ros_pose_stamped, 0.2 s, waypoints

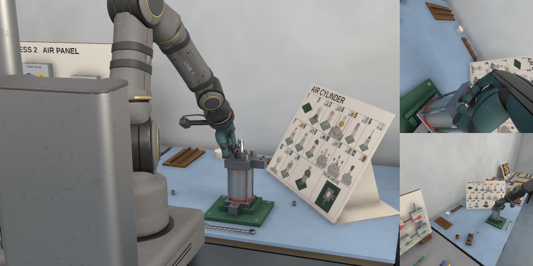R 481 -57 949, 0 -17 -99, 100 5 -1, 0, tips 16 29 91, 15 47 93, 6 37 53. Base. Camera -850 -481 1414, 90 34 -27, 35 -94 -2
pose: {position: {x: 0.4806, y: -0.0567, z: 0.9489}, orientation: {x: 0.688, y: 0.721, z: -0.061, w: 0.059}}
gripper: {position: 0.0000}
thumb: {thumb_x: 0.0162, thumb_y: 0.0295, thumb_z: 0.0907}
index: {index_x: 0.0155, index_y: 0.0470, index_z: 0.0929}
middle: {middle_x: 0.0056, middle_y: 0.0369, middle_z: 0.0535}
base: {forward: 0.0000, left: 0.0000, turn_left: 0.000}

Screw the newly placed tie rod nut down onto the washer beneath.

pose: {position: {x: 0.4783, y: -0.0554, z: 0.9474}, orientation: {x: 0.759, y: 0.645, z: -0.066, w: 0.056}}
thumb: {thumb_x: 0.0181, thumb_y: 0.0533, thumb_z: 0.0723}
index: {index_x: 0.0215, index_y: 0.0242, index_z: 0.0713}
middle: {middle_x: 0.0056, middle_y: 0.0369, middle_z: 0.0538}
